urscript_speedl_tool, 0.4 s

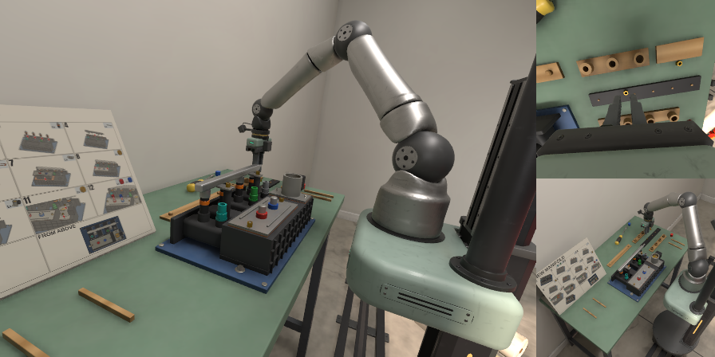R -16 229 982, 1 100 0, 47 -1 88, 15. Base. Camera 311, 3 26 97, 99 -12 0

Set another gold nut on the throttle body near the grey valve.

speedl(in_tool([-0.007, 0.005, 0.042, 0.00, 0.00, 0.06]), a=5)
rq_move(219)
set_base([0.000, 0.000, 0.000])
